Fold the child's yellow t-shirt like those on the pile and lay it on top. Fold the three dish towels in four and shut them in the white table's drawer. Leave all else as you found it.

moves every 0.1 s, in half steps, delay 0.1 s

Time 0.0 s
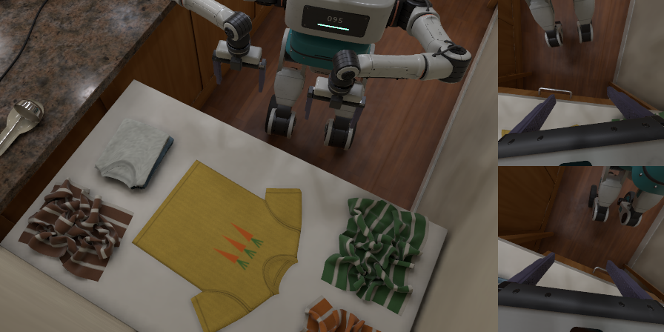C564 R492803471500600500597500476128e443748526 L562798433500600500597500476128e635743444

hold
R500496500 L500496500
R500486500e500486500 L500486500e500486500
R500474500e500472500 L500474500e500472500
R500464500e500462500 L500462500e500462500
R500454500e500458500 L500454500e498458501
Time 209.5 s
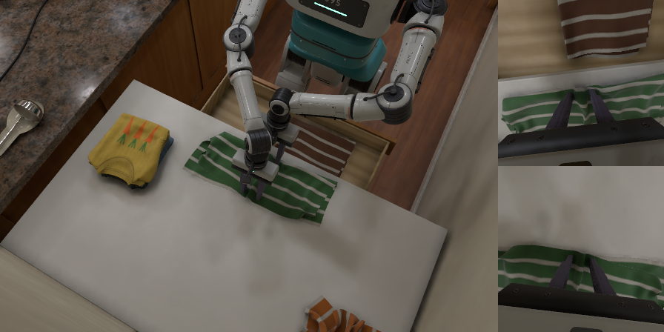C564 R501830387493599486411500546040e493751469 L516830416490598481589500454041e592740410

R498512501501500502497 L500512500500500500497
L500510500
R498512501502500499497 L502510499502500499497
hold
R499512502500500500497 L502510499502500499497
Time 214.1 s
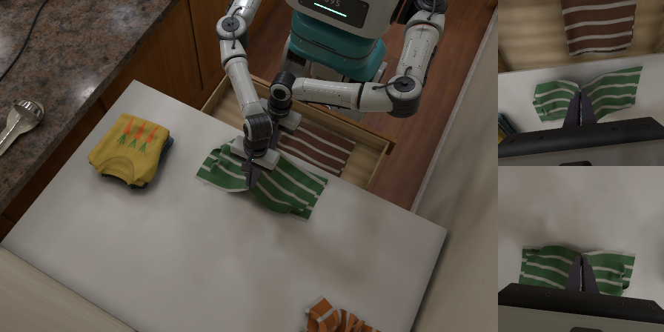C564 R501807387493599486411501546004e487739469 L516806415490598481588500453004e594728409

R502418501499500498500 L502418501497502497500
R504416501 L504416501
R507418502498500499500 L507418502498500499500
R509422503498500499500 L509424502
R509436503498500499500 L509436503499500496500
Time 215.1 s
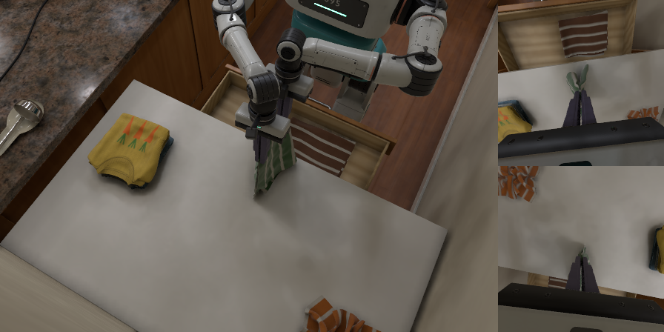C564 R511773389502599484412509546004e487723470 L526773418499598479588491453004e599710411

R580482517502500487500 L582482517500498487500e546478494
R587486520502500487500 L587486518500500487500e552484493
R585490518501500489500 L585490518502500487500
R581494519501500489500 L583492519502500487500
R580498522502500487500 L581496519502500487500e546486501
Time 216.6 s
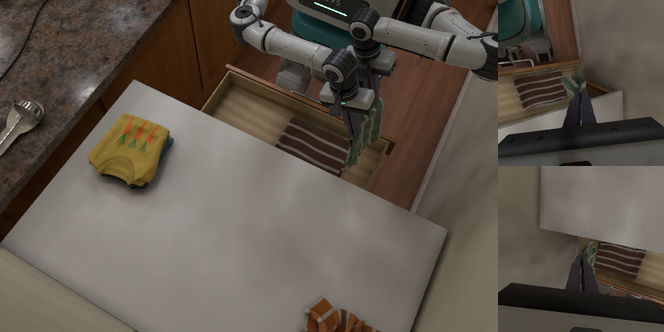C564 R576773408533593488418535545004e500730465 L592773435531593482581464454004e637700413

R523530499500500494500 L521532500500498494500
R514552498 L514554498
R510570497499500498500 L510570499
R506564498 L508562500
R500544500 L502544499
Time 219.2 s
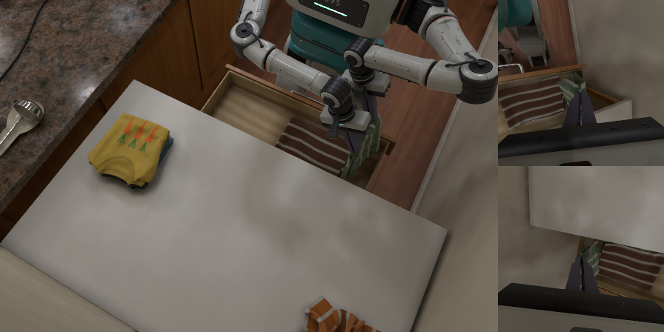C564 R578800409536592488419538546005e498744466 L594800437534592482580462454004e628714406

R467526516 L470528517
R462520520 L463522522502500501500
R459520523502500501500 L459518523503500503500
R458520521 L461518522
R464522519501500502500 L465524521501500504500e449510505
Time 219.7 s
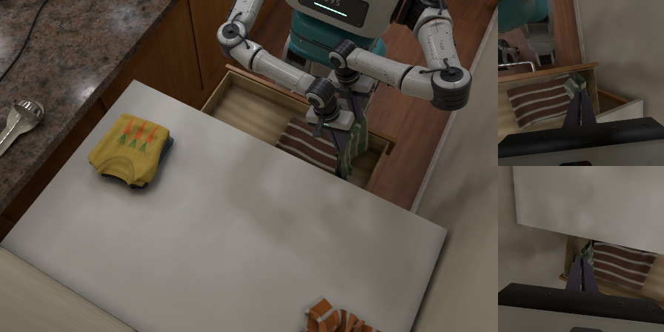C564 R568806414535593489419536546005e487748471 L584806443532593483581464454004e614718406

R466526519501500504500 L466528519
R468530518503500503500 L470530517503500503500
R469534516503500503500 L472532517
R471534515501500504500 L472534517501500504500
R471534515501500504500 L472536517501500504500
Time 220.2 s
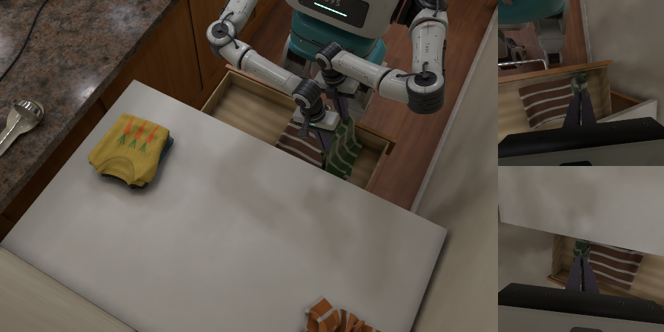C564 R559815419532594490418533546004e480752475 L575815447530594484582466454004e602723407

R471536515503500503500 L472536517503500503500
R471536515 L472536517503500503500
R471536515501500502500 L472536517501500504500
R472534517501500504500 L472534517501500504500
R471532515 L472534517
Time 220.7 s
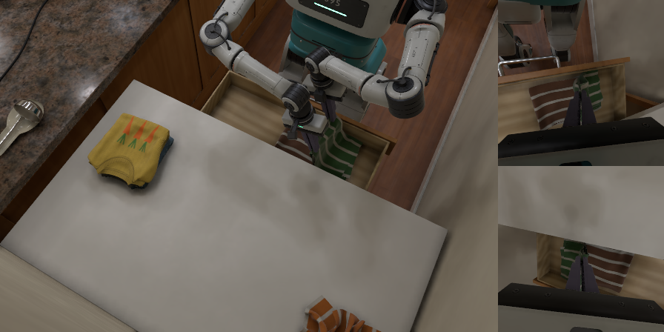C564 R551825424530595491417530547004e475756479 L567825452527595486583469453004e593731409

R471534515501500502500 L471534515503500503500
R472536517501500502500 L472534517
R471534515 L472536517
R471534515502500501500 L472534517501500504500
R469534516503500503500 L472534517
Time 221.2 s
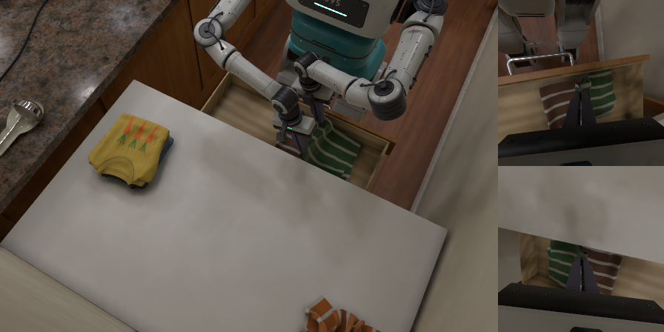C564 R543835428528596493416529547004e470760485 L559835457525596487583471453004e586739413

R469532516 L472532517
R470532517501500502500 L470532517501500504500
R468530518501500502500 L468530518
R468530518501500504500 L468530518503500503500
R466530519 L468530520
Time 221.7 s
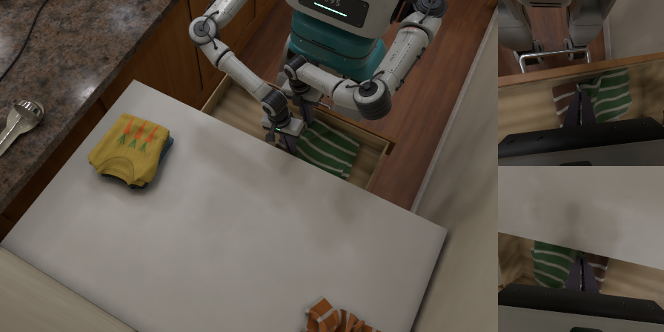C564 R534844433526596494416526547004e466763490 L550844462523597488584474453004e579746418

R469528516501500502500 L468528518501500504500
R474520512501500502500 L475522514
R484514509 L484514509
R493506504 L493506504
hold
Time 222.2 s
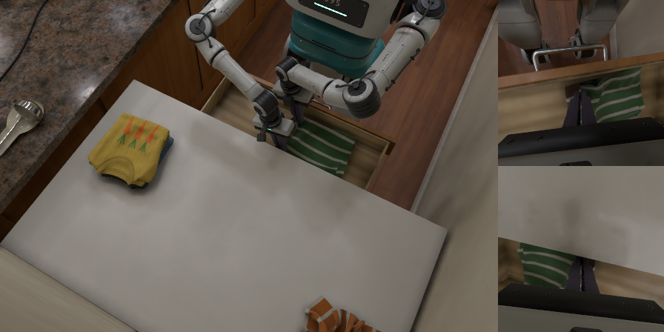C564 R529849436525597494416525547004e463765494 L545849465522597489584475453004e574750422

hold
hold
hold
R494502502 L495500504502500499500
R489502503 L489502505
R487502506501500502500 L487502506
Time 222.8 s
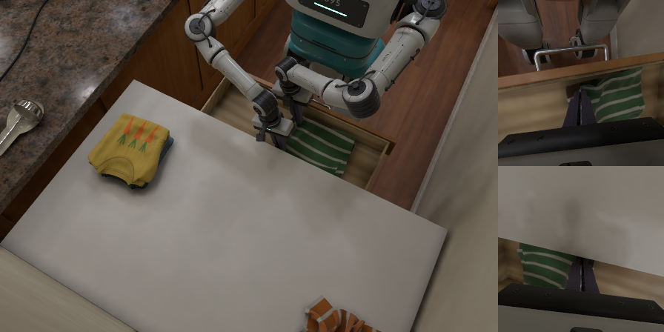C564 R528849437525597494415524547004e462765495 L544849465522597489584476452004e574751422

R487500506 L489502505
R492500502
L498500501
hold
R500500500
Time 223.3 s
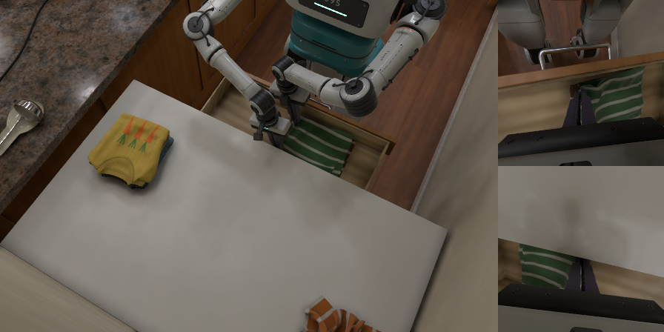C564 R526849437524597494415524548004e462764496 L542849466522597489584476452004e573751423

R500500500500500500526 L500500500501500502526
hold
hold
hold
hold
hold
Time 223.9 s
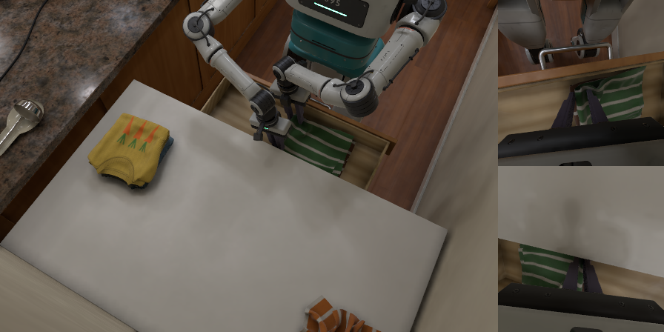C564 R526849437524597494415524548031e462764496 L542849466521597490585477452030e573751423

hold
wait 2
R498494501 L498494501
R496486501 L496484501
R497478503 L497476503
R497472503 L495472504
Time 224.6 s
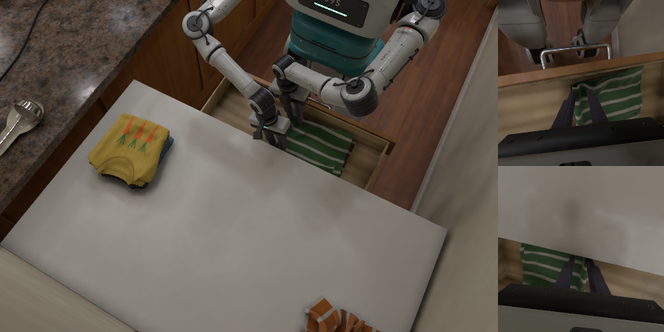C564 R526846438524597494415524548030e461763496 L541846466521597490585477452030e573749422

R494470502 L494472502
R494472502 L496472501
R499478502 L496478501
R499486502501500498500 L498486501
R498494501
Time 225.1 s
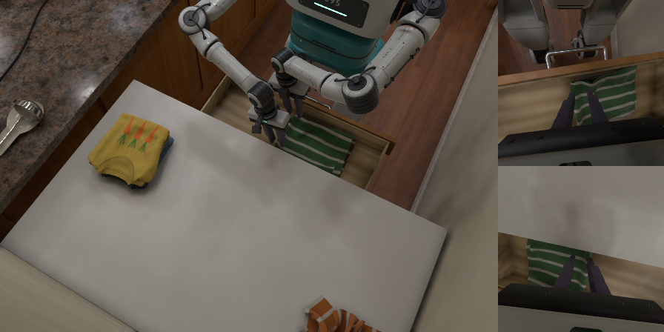C564 R525839438525597494415524548030e459760497 L540839467521597490585477452030e573746422

hold
L500500500498498501500
hold
L500500500500500500500
hold
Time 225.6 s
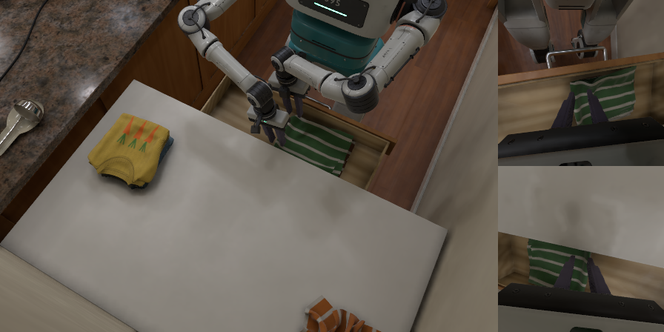C564 R524839438525597495416524548030e459760497 L540839467521597489585476453030e573745422

R500496500 L500496500
R500472500499500502500 L503474497500498500500
R498444499495500504500 L506446492498496501500
R494420495495500504500 L511422486499494502500
R490408495495502504500 L516410483499492502500
R490422495495500504500 L518420478499488502500
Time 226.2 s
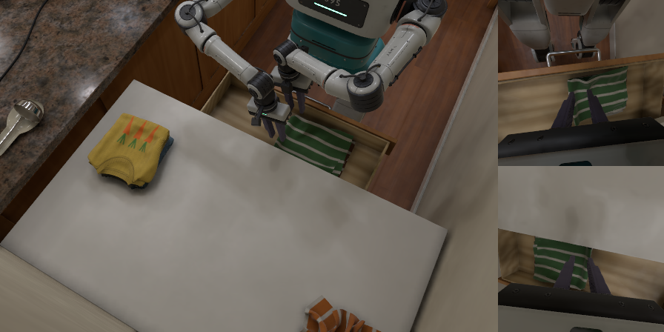C564 R523825438522597491415524547030e456752497 L542826464520597489587478456030e577736418

R488442495495498504500 L519436473499484502500
R485458492497496503500 L521450466497478503500
R480470489499492502500 L525458459497472503500
R476476490501492502500 L527464452497470505500
R472480490501492502500 L530468447497470505500e568470475
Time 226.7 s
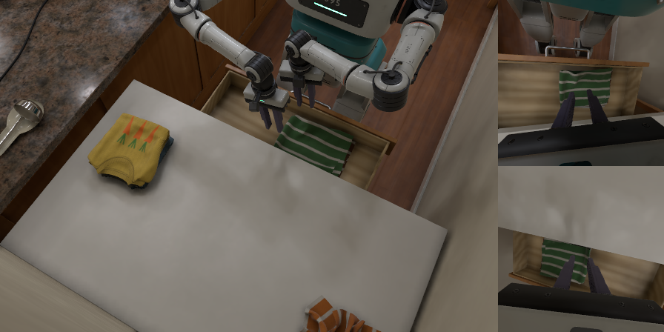C564 R519812436520597488413523543030e454746498 L548810455518598491595481475030e592727410

R472482490499490502500 L531470443497470505500
R470484490499490502500 L530474441497470505500
R472486490499492502500 L528478441497470505500
R474488491499492502500 L526482440495470506500
R477490492499492504500 L522488443495470506500
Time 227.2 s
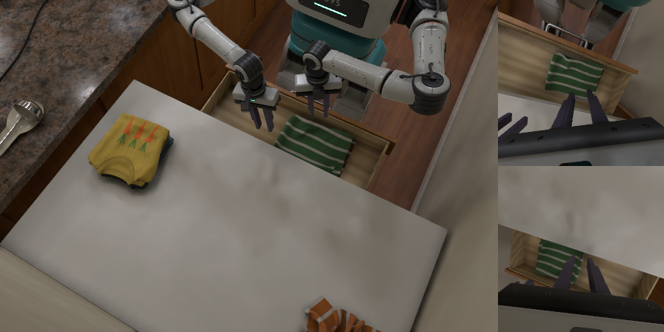C564 R511807433519598489409521535030e452743500 L556802439514599493599487505030e612722405

R479492494499492504500 L520494448496470507500
R482494495499494504500 L517494451497470509500
R484494494500496506500 L513496452495472510500
R486494494498496507500 L511496453495472510500
R486494496498496507500 L511496453495472512500
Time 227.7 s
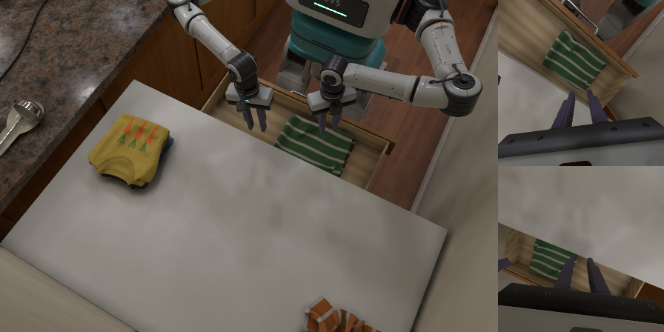C564 R506805431515598489406517529030e452741500 L561800425507599493594496533030e628722405

R485494498498496509500 L511496453493472512500
R486494496498496509500 L509498453493472512500
R488494495498496507500 L507498454495472512500
R488494495498496507500 L506498452495472512500
R489494497500494506500 L507498454495472512500e530500508
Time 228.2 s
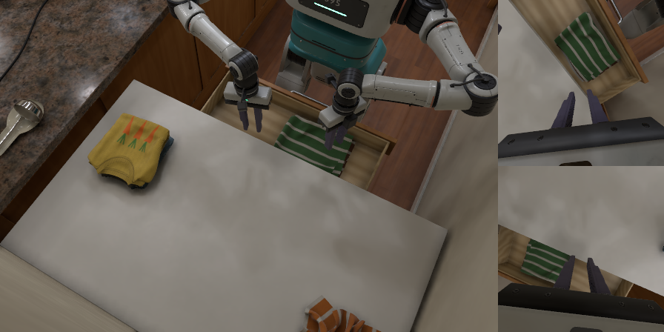C564 R502803430508599488404511525030e452739499 L563800411498599489581508557030e640724406

R489496497500494506500 L505498455495472512500e530498508
R489496497498496507500 L505498455493472512500
R491496497498496507500 L505498455493472512500
R491496497498496509500 L503498455495472512500
R491496497498496509500 L503498453495472512500
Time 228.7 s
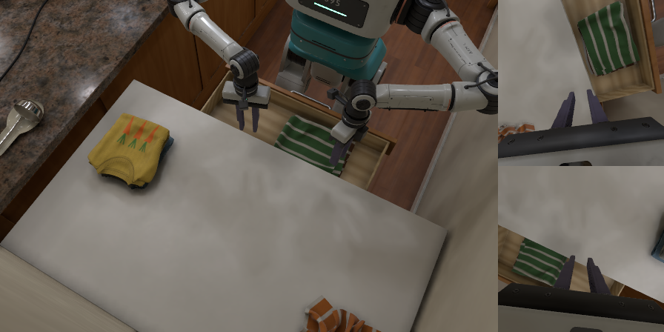C564 R499802429502599487402505520030e453737498 L565799399490598482561520577030e647725408

R491496498498496507500 L503498453495472512500
R491498498500494506500 L501500456495472512500
R489498497500494506500 L501500456493472512500
R491498497498496507500 L501500456495472512500
R491498498498496507500 L501500456495470512500
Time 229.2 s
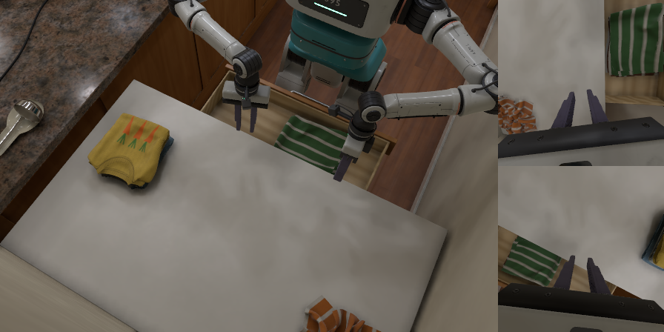C564 R496801429496599486401498516030e453736498 L565799386484595474535530589030e651727409

R491498498498496507500 L501500456493472512500
R491500497497496505500 L501500456494472514500
R493500496497496503500 L501500456494472516500
R493500496496496501500 L499502456494474516500
R491500498496496499500 L497502457494476516500e509502503
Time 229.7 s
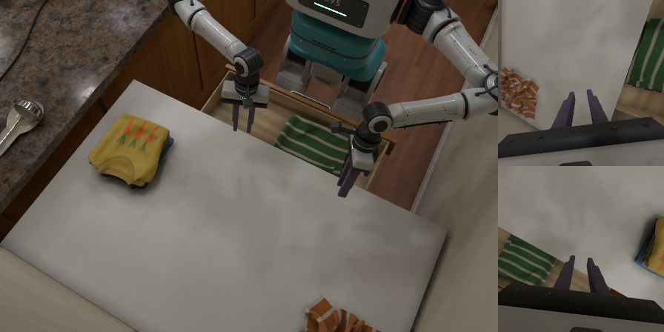C564 R494801428492598483401494512030e453735498 L565799373480592465505536593030e653730410

R491500498496496499500 L498504459495476518500
R493500498496498499500 L500506458495474518500
R495500497496498499500 L500508458495474518500
R493500498495496497500 L498510459495476518500
R491500498495496497500 L498510459494476516500
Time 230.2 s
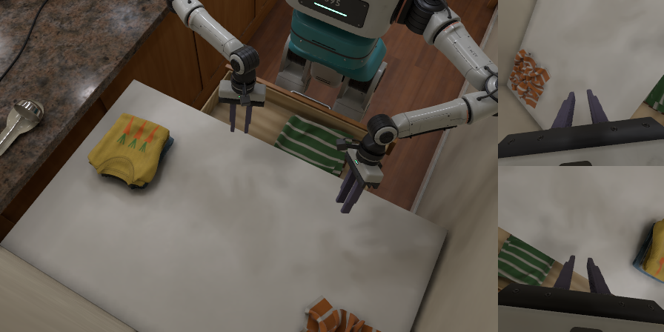C564 R492801427493597479401495509030e450736502 L565801361474586456476538589030e654732410

R493500498496496499500 L496510459494474516500
R493500498496496499500 L496512459495474518500
R493500498496498499500 L496514457493476519500
R493500498496498499500 L497514455493476519500
R493500498496496499500 L497514455495474518500
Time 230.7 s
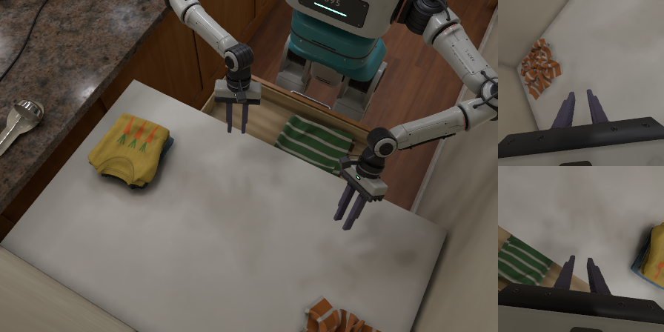C564 R490801427495596474400496506030e449737505 L564804350472579445449536578030e653737409

R493502498496496499500 L494516454494474516500
R493502498495496497500 L494516454494476516500
R493500498495496497500 L494516452495476518500e477516492
R491498498496496499500 L493516450496476520500e472516492
R491500498494498500500 L492518446496476520500
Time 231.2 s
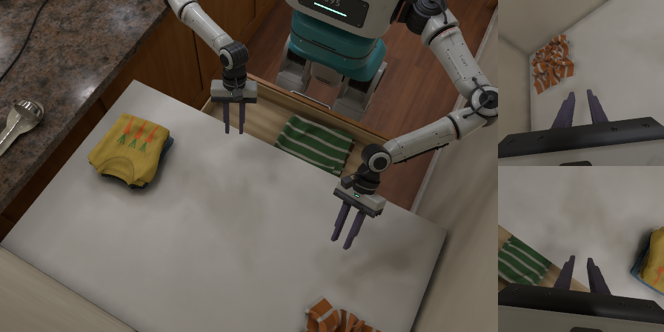C564 R488801426497595469400498502030e447737509 L562809336474572436426528561030e646742408

R493500498496498499500 L491522442498478521500
R493500498496498499500 L490524438499478523500
R493500496495498497500 L489526436499478523500
R491500498495496497500 L487526435497480524500
R491500498496496499500 L487526437496480522500
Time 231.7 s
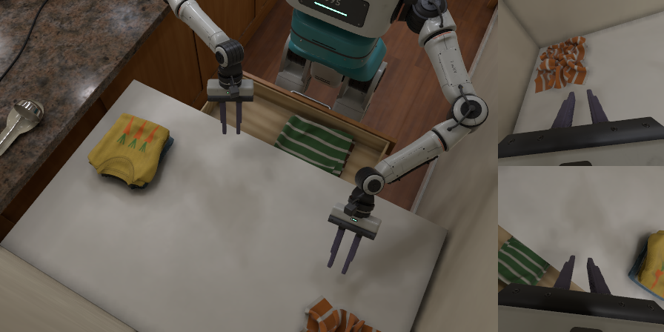C564 R486801426499594465400499500030e445738513 L559815319473566429410510543030e636750406

R493500498496498499500 L489522451499484517500
R495500497 L492514467499490511500
L497506484
L499502496499498502500
hold
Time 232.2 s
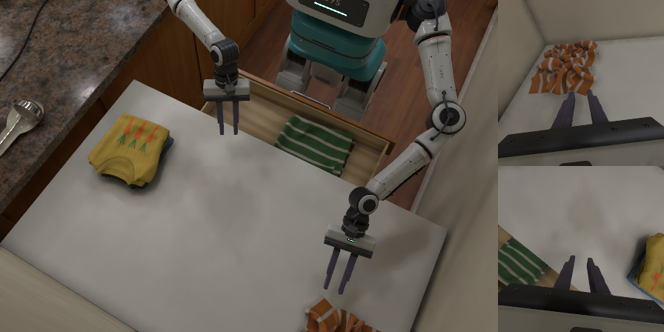C564 R484801425500593463400500498030e445739514 L557820310474562426406500533030e629755406

hold
L498500492
L492504486
L486508481
L485512479499500498500
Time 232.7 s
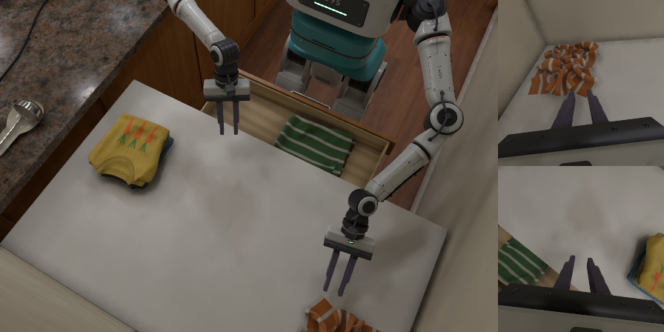C564 R484801425500593463400500498030e445739514 L556820307474562426406500533030e625756406

L487516479
L488518481
L490520482
L491520484
L492516488
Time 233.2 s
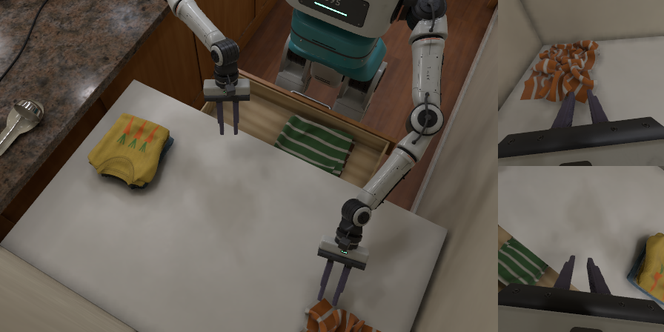C564 R484801425500593463400500498030e445739514 L552825302474562426406500533030e612759408

L496512493
hold
hold
L500500500
hold
